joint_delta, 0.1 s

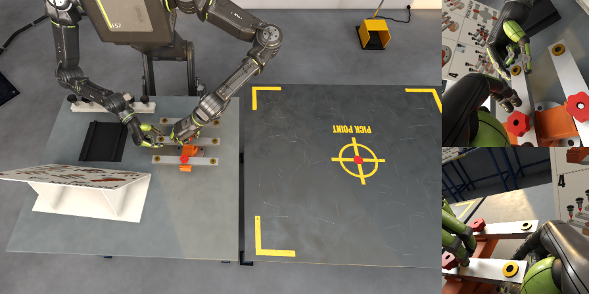R joints 23 20 -57 105 10 -38 91, 431 107 81, 2 84 -54, 100 -2 -1, 14, tips 15 25 124, 15 63 125, 6 45 62, -10 43 56, -22 42 51. L joints 64 63 -79 105 100 -53 -45, 428 213 108, 0 1 -100, -24 97 1, 49, tips 15 -14 124, 24 -79 125, 7 -79 125, -10 -40 64, -22 -39 59. Torso joints 413. Base. Camera 897 385 965, -45 -4 -89, -5 100 -3

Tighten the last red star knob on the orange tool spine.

R501499500499500500500486t505536485i506470486m500500500r500500500l501499501 L491538485583323586804499t500500500i500500500m500500500r500500501l500500500 B500500500
